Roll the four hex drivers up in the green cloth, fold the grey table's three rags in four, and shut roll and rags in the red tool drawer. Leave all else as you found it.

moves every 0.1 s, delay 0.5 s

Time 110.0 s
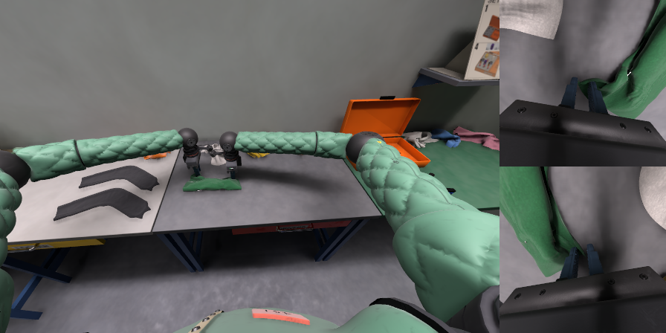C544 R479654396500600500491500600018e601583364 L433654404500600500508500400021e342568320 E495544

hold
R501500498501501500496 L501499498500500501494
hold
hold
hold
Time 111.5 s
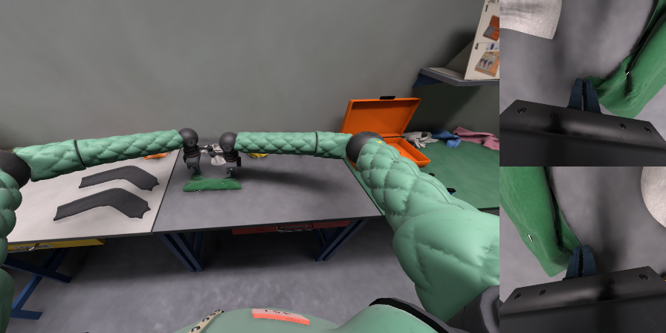C544 R479654396500600500492500600005e600583364 L433654403500600500508500400002e342568321 E495544

hold
hold
hold
hold
hold
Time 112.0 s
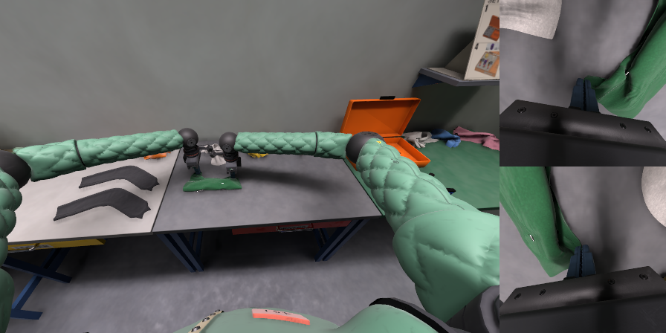C544 R479654396500600500492500600002e600583364 L433654403500600500508500400002e342568321 E495544

R501499499 L500498499
R502498500 L499496500
R502496502 L498493500
R502493505 L496490501
R502490508 L494488501
R503490511 L492488501
R505490515 L489489500
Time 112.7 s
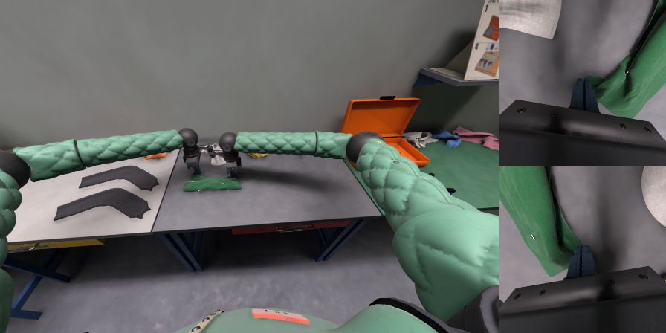C544 R479654396500600500492500600002e601582364 L433654403500600500508500400002e342567320 E495544

R506491517 L487490500
R506491518e496493503 L486490500
R505491516e495494503 L487490500
R504489509 L490489499
R504487502 L494486497
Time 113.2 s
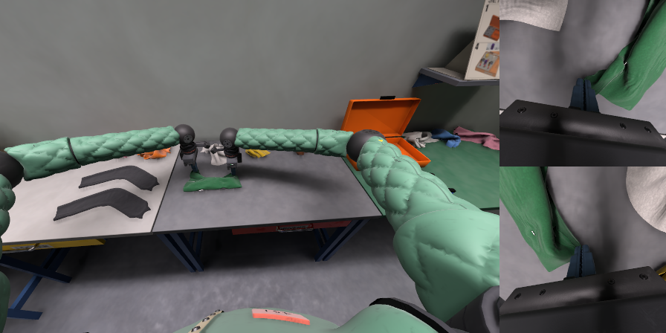C544 R480650401500600500492500600002e601580364 L429649404500600500508500400002e340565318 E495544

R503482496 L497483493
R503479492 L498481490e497492498
R503477489 L498480487
R502478487 L499480486
R502479486 L501481486
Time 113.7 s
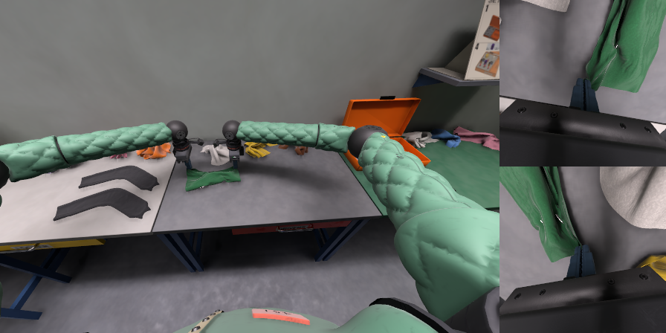C544 R482646407500600500492500600002e601577365 L423645404500600500508500400002e337563314 E495544

R502483485 L502484485
R503484484 L502485484
R502485483e502495500 L502485483
R502487483e502496500 L503486483
R502489484e502497500 L502488485
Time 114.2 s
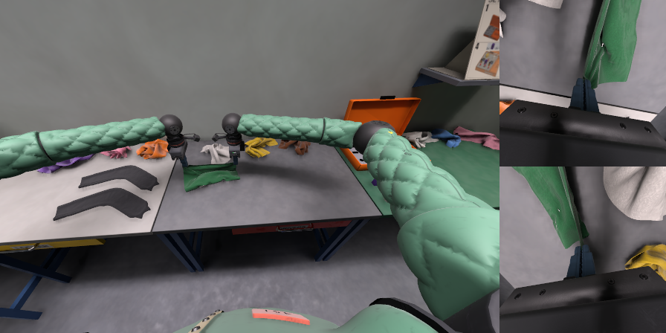C544 R483635402500600500492500600002e604573365 L422635398500600500508500400002e333558311 E495544

R502493487 L502492488
R502495492 L501494492
R501498496
hold
hold
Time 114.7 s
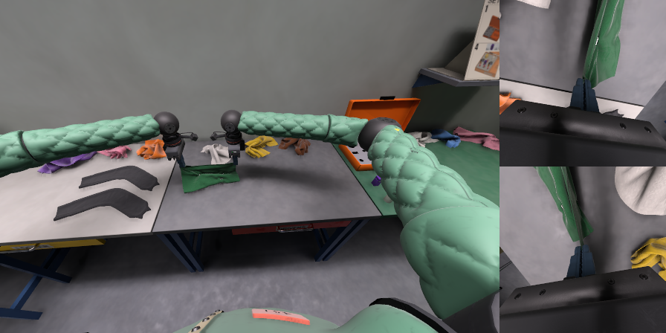C544 R484629394500600501492499600002e607570365 L423629390500600500508500400002e330556307 E495544

R501498499
hold
hold
R501498498 L501497498
R501496497 L501496497
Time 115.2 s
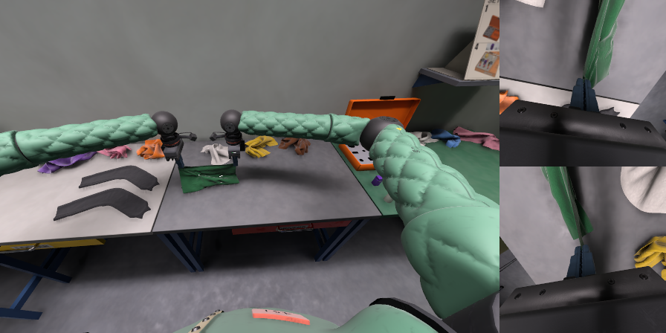C544 R484628392500600500492500600002e607569364 L423628389500600500508500400002e329555306 E495544

R502494495 L501494495
R503492493 L501492493
R503491491 L501490492
R502490490 L501489491
R502489490 L501490490
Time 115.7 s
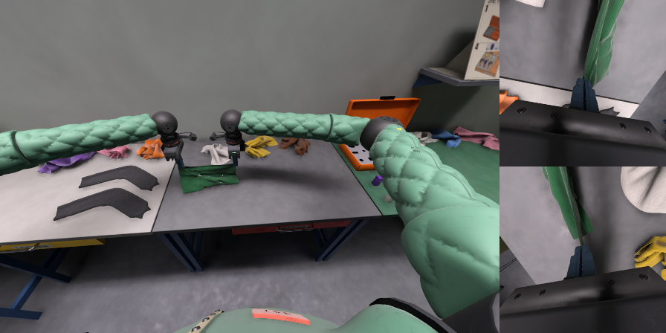C544 R484628392500600500492500600002e607569364 L423628388500600500508500400002e329555305 E495544

R502489491 L500490490
R503490491 L501489490
R503490490 L502489489
R502490490 L502490489
R502490490 L501490489
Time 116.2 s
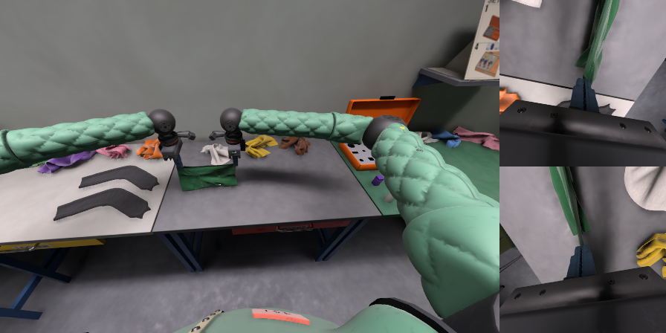C544 R485624388500600500492500600002e609568364 L423624385500600500508500400002e327554303 E495544

R502490491 L501490489
R502490491 L501490489e499496499
R501491492 L502491490
R501493493 L502492491
R502495495 L502494494
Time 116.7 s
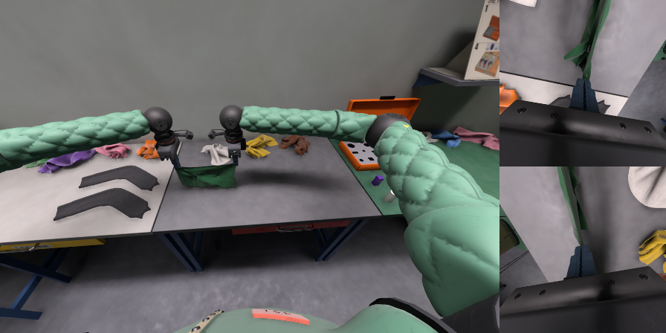C544 R485619384500600500492500600002e610566364 L423619380500600500508500400002e325553300 E495544

R502496496 L501495496
hold
hold
R501498499
hold
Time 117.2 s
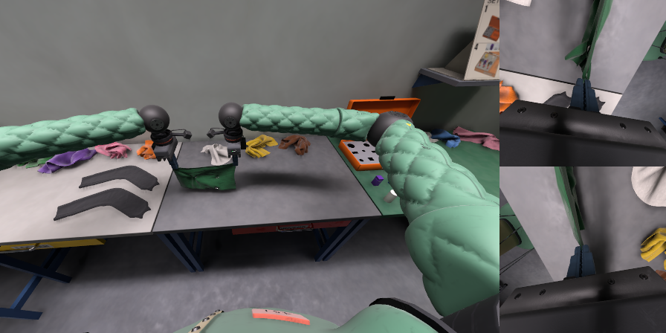C544 R486616381500600500492500600002e611565364 L423616375500600500508500400002e324551298 E495544

hold
hold
hold
hold
R502499499 L502497499
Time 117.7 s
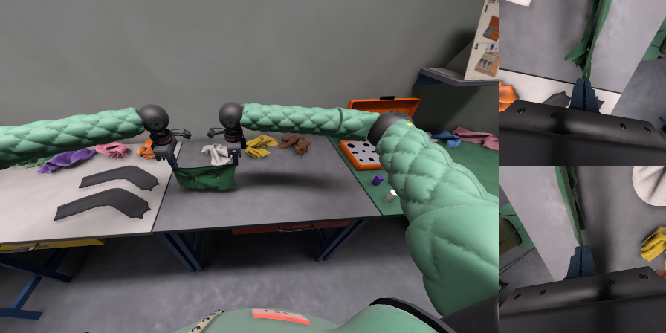C544 R486616380500600500492500600002e611565364 L423616375500600500508500400002e324551298 E495544

L504495499
R504501500 L507492500
R505502500 L509489500
R506503500 L511486500
R507502500 L512485500
R507502500 L512485501
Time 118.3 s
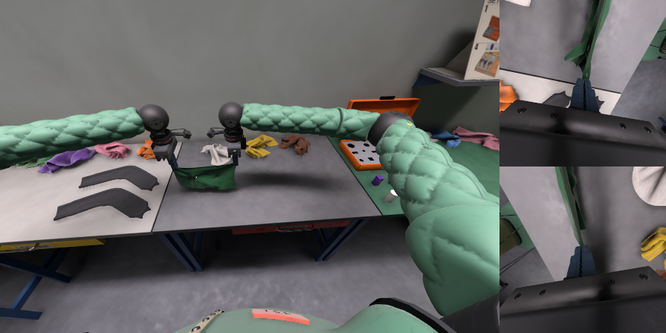C544 R486616380500600500492500600002e611565364 L424615375500600500508500400002e324550299 E495544

R507503500 L513485501
R507503501 L513484501
R507503501 L513484501
R507503500 L513484501e510494513
R507503500 L513485500e508493512
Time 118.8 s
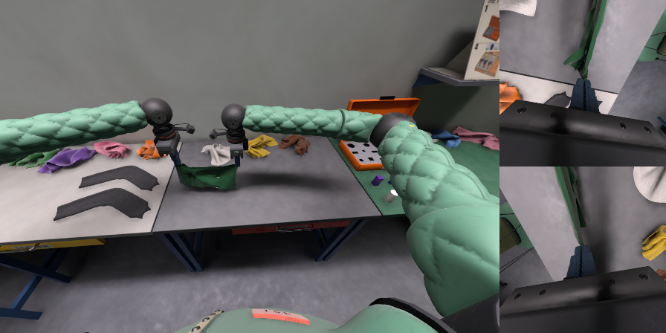C544 R488618381500600500492500600002e613565363 L429609376500600500508500400002e326549302 E495544

R507503500e502501499 L513485500
R506503500 L513484501
R506502501 L513484501
R507504500 L513485501
R507503500 L512486500
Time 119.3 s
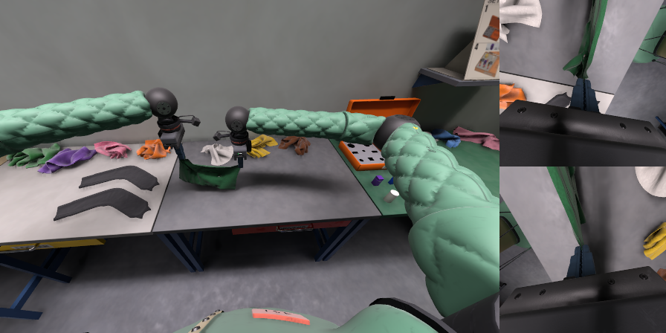C544 R491620381500600500492500600002e616567361 L435602377500600500508500400002e330545307 E495544

R506502500 L510487500
R504501500 L507491500
R503500499 L505493500
hold
hold
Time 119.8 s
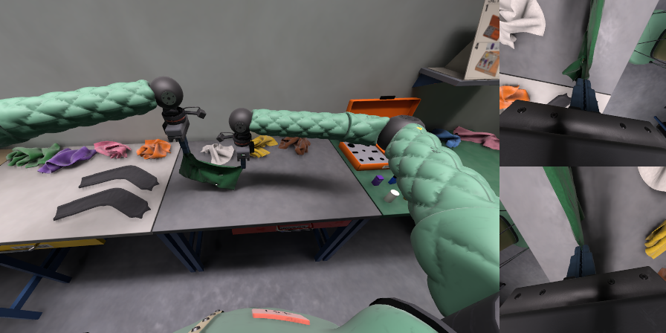C544 R494622382500600500492500600002e618566360 L441595377500600500508500400002e333542312 E495544

hold
R501499499
hold
hold
hold
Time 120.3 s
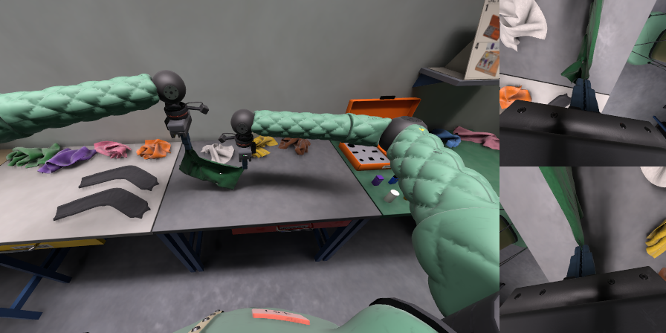C544 R495623382500600500492500600002e619567360 L442593378500600500508500400002e334541313 E495544

hold
L503497499
R503499499 L506496499
R506499499 L510494500
R508499500 L513492500
R509499500 L516490500
R510499500 L518489500
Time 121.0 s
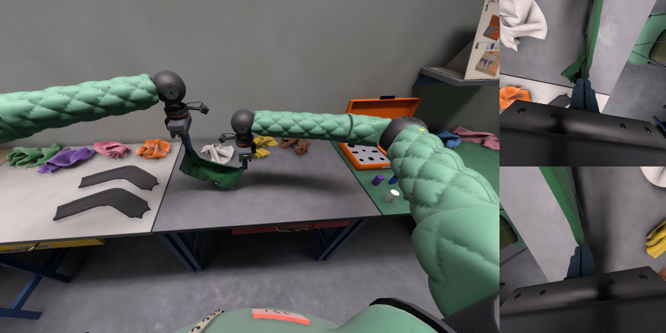C544 R495623382500600500492500600002e619567360 L443593378500600500508500400002e334541314 E495544

R510499499 L520488500
R510499499 L520488500
R510500500 L519489500e514495515
R511500500 L519489501e516494516
R510499500 L519489501
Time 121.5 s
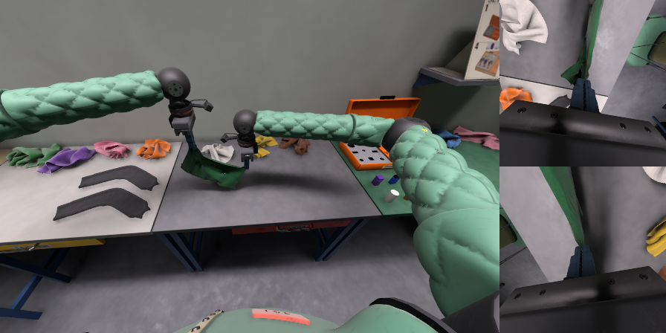C544 R498623382500600500492500600002e622567358 L448590378500600500508500400002e338539318 E495544

R510499500 L519489500
R510499500 L519489500
R510499500 L518489501
R510499499 L519488501
R509500499 L518489500
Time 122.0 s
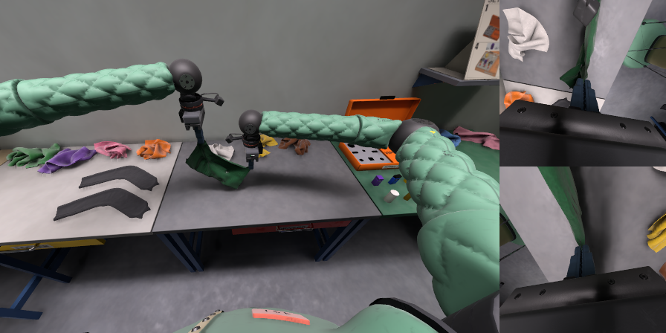C544 R503624383500600500492500600002e626567356 L458586379500600500508500400002e345537325 E495544

R509500499 L519488500
R509499500 L518489500
R509499500 L517489500e516495512
R508499500 L514491500e514495510
R505499499 L510493500
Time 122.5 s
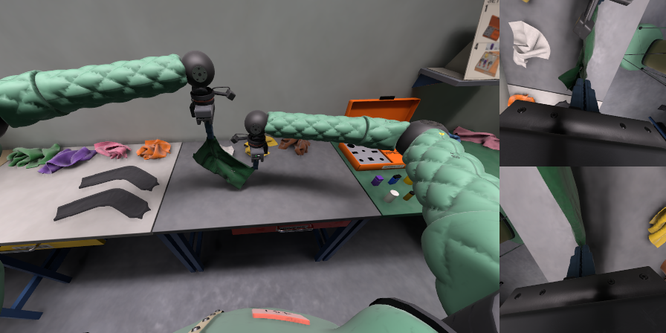C544 R508624383500600500492500600002e630567353 L467581380500600500508500400002e352534331 E495544

R502498499 L506496499
hold
R500499499
L499498499
hold
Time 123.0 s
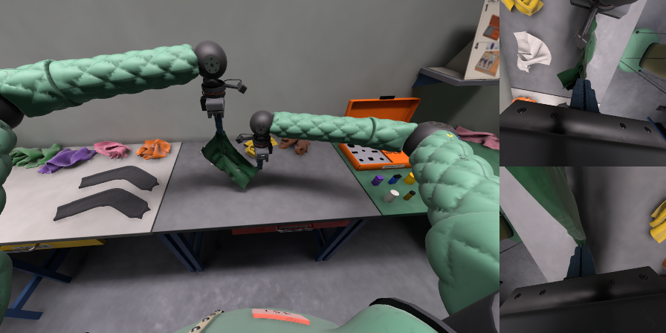C544 R512624383500600500492500600002e634567351 L475576381500600500508500400002e358531336 E495544

hold
hold
R499498499 L499498498
L498498498
hold
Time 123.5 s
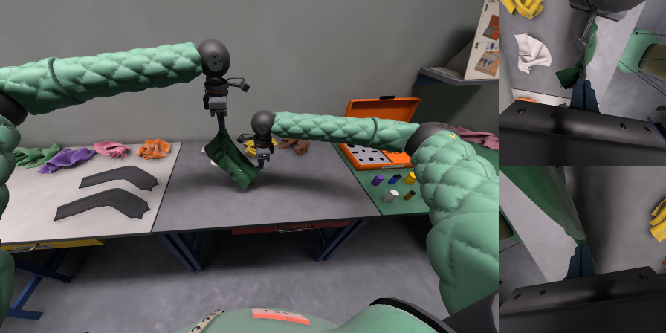C544 R512624383500600500492500600002e634567351 L476576381500600500508500400002e359530336 E495544

R499499499
hold
hold
hold
hold
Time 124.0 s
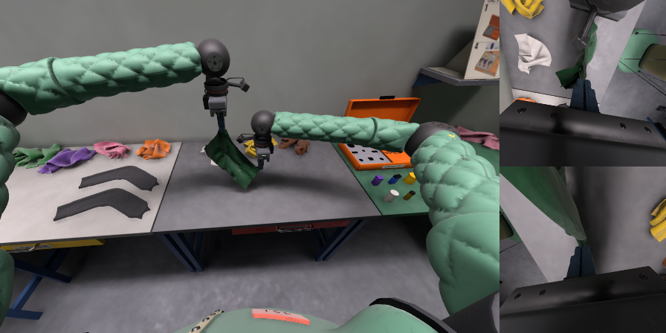C544 R512624383500600500492500600002e634567351 L476576380500600500508500400002e358530336 E495544

hold
hold
hold
hold
hold
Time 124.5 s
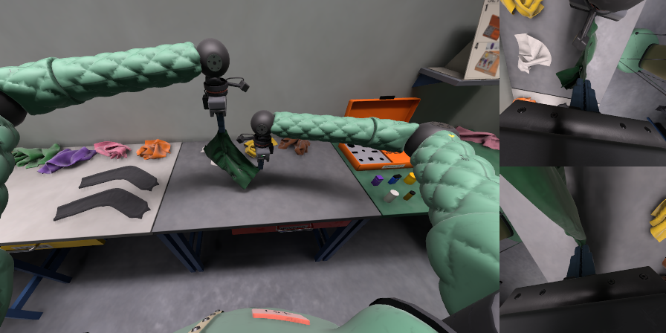C544 R512624383500600500492500600002e634567351 L476576380500600500508500400002e358530336 E495544

hold
hold
hold
hold
hold
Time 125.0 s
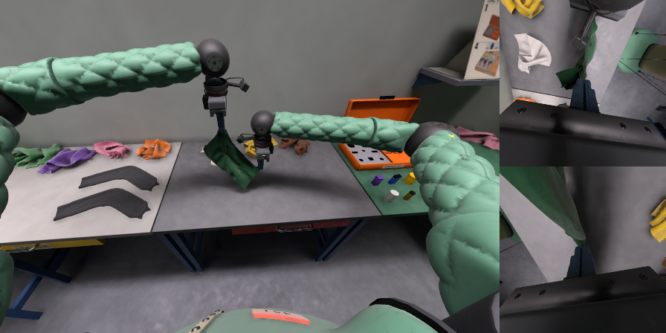C544 R512624383500600500492500600002e634567351 L476576380500600500508500400002e358530336 E495544

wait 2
R500499499500500501500 L502498499
R501500500500500503500 L505498500
R504501501500500505500 L510497502
R506501502500500507500 L515497503
R508502503499500509500 L519497504
R508503504499500510500 L522497504
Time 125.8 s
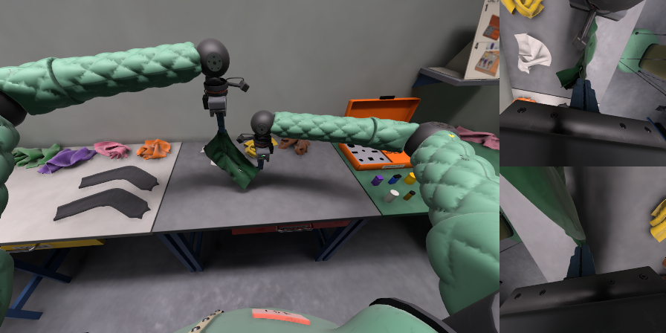C544 R512625384499600500492500600002e634567351 L476576381500600500508500400002e359530336 E495544

R508504504499500511500 L522496505
R507503504500500511500 L522496505
R508503504499500510500e516507485 L521496504e521499512
R508503504499500510500 L521497505e521498512
R507502504499500511500 L521496505
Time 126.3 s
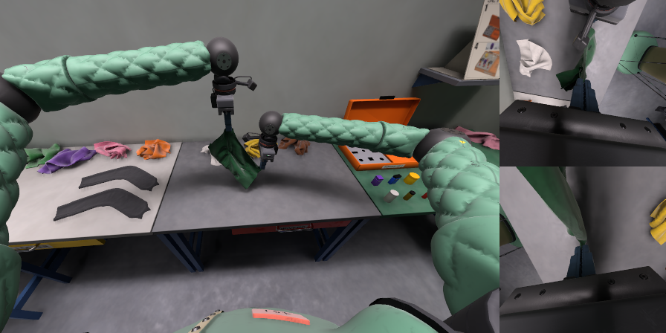C544 R515626385487599499492500600002e641570345 L483575383500600500508500400002e365530341 E495544

R507503504500500511500 L521497505
R507502504500500511500 L521496504
R508503504499500510500 L520497504
R507502504499500509500 L519496504
R505502503499500508500 L516497504
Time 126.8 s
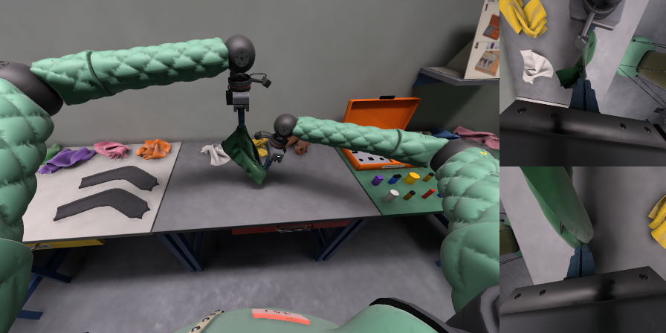C544 R519629388469595497492500600002e651573336 L495574386500600500508500400002e375528347 E495544

R503500501500500506500 L512497503
R502499500500500504500 L506498501
L502498499
R499499499
hold
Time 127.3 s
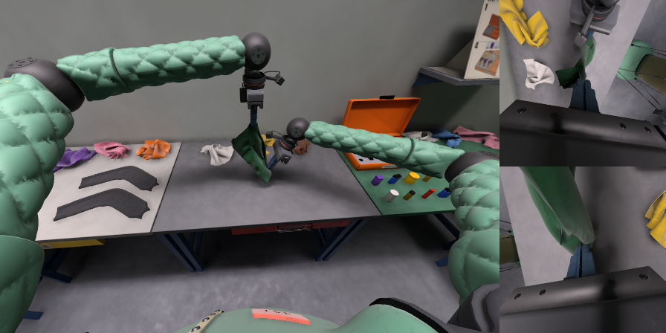C544 R523630390453588496492500600002e657577328 L505573389500600500508500400002e385528351 E495544

hold
hold
hold
R499477499 L499476499e504490500
R499462499 L499461499e505482499
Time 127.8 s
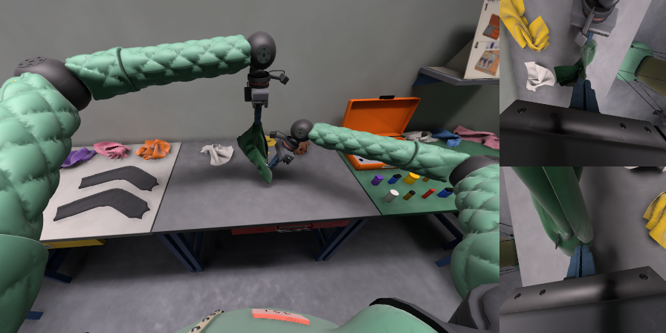C544 R523631391450586496492500600002e658578327 L507573389500600500508500400002e387528352 E495544

R499484499 L499484498
R499519498 L499520497
R499509499 L499509499
R499479501e499492504 L499478501
R499490499 L499489499
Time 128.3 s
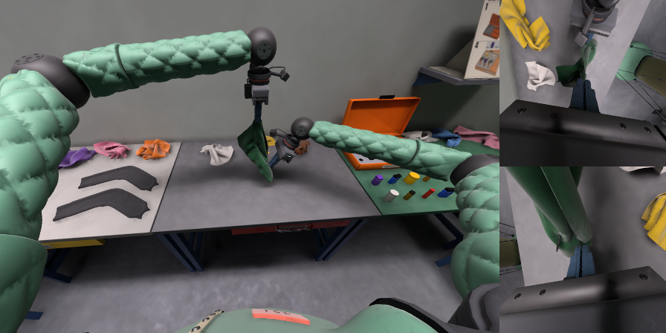C544 R523623391450586496492500600002e659575327 L507566389500600500508500400002e387523351 E495544

R499520496 L499519496e502513503
R499508498 L499507498e503506502
R499478500 L499477500
R500489499 L499489499
R499523498 L499523497
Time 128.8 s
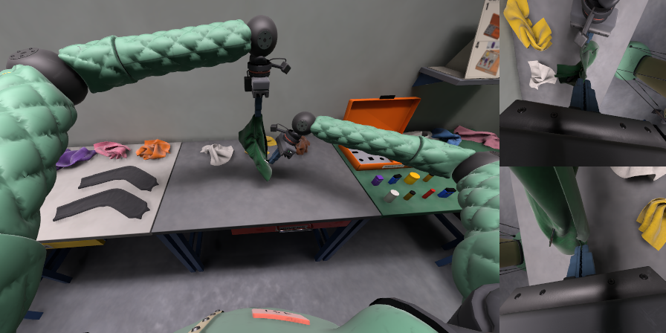C544 R523623391450587496492500600002e659574327 L507566389500600500508500400002e387524351 E495544

R499530499 L499530498
R499513500e496506502 L499512500
Re497499503
hold
hold
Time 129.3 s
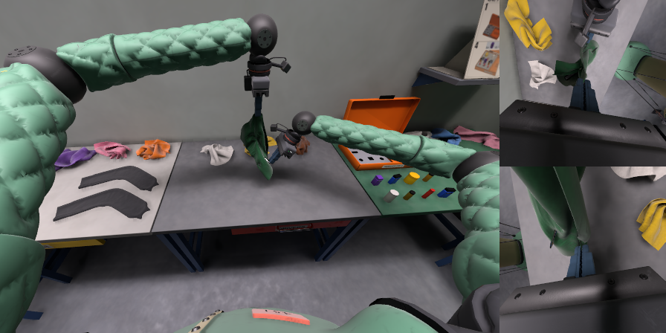C544 R523627391450587496492500600002e658577327 L507570389500600500508500400002e387526352 E495544

hold
hold
hold
R498499500 L499499500
hold
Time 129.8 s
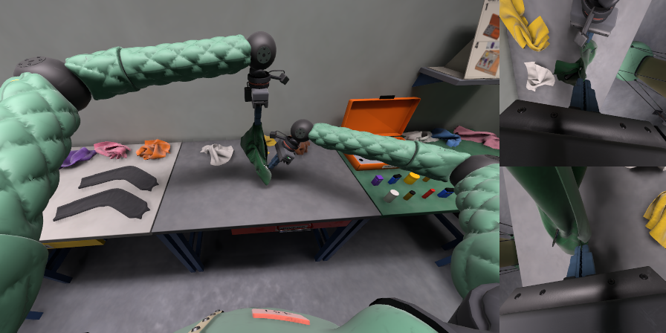C544 R523631390450587496492500600002e658577327 L507573389500600500508500400002e387528352 E495544

hold
hold
hold
hold
hold
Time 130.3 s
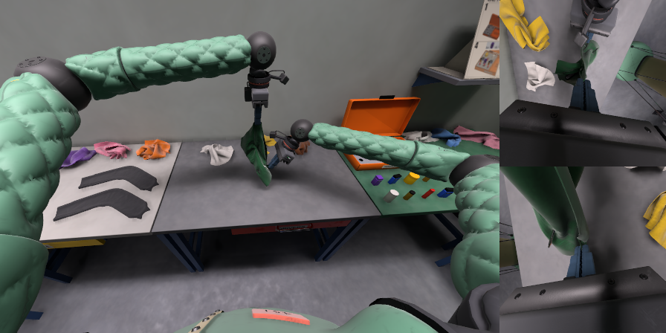C544 R523631391450586496492500600002e658577327 L507573389500600500508500400002e387528352 E495544

hold
hold
hold
hold
hold
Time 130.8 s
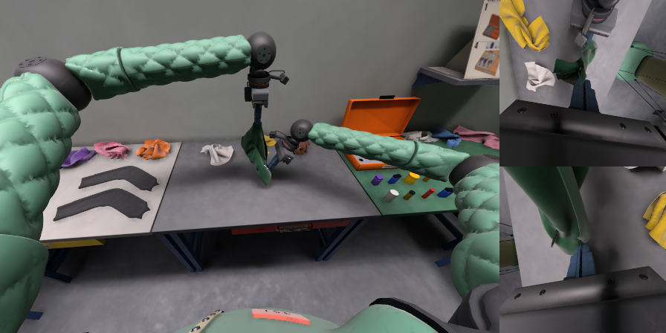C544 R523631391450586496492500600002e658577327 L507573389500600500508500400002e387528352 E495544

hold
hold
hold
hold
hold
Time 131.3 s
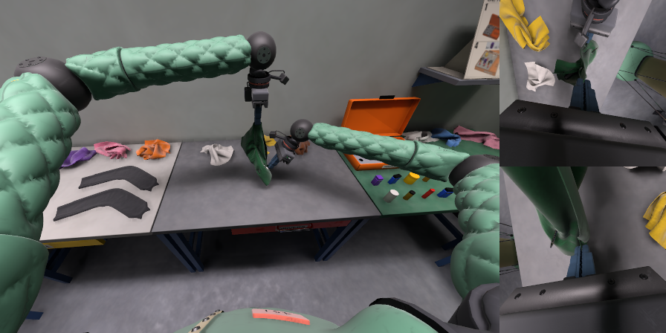C544 R523631391450586496492500600002e658577327 L507573389500600500508500400002e387528352 E495544

hold
hold
hold
R501498499500500499500 L495499499
R504497499500500498500 L491501498
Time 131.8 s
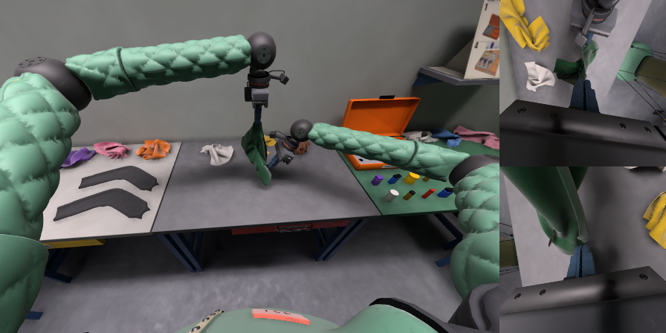C544 R523631391450586496492500600002e658577327 L507573389500600500508500400002e387528352 E495544

R508495499501500496500 L484505497
R511492500501500494500 L479508497e484507494
R514490500501500492500 L474512497
R515488500501500491500 L473514497
R515487500501500491500 L474517496
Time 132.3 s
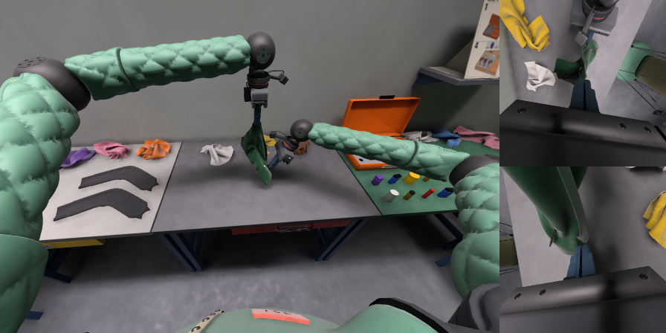C544 R524631391451587496492500600002e658577327 L505574389500600500508500400002e385528352 E495544

R515486501500500491500 L477518497
R514486501500500491500 L480519497
R513485500501500491500 L484520497
R512484500501500490500 L487522497e491512496
R512483500501500489500 L489523498e493513497
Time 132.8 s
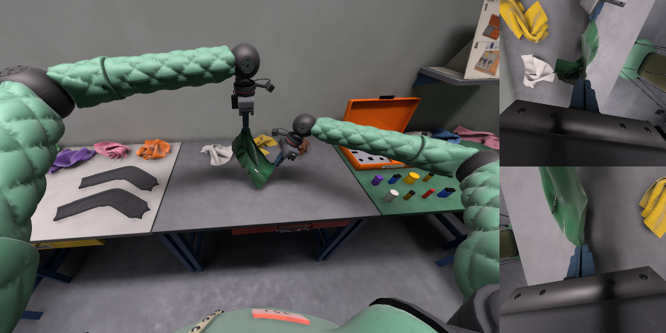C544 R531626391462593498492499600002e660572327 L494581388500600500508500400002e375532347 E495544

R510482500501500489500 L490525499
R510480500501500488500 L492529498
R509478500501500488500e489484514 L494530498
R507477499501500488500 L495528498501500499500
R504474499501500491500 L498526499501500497500
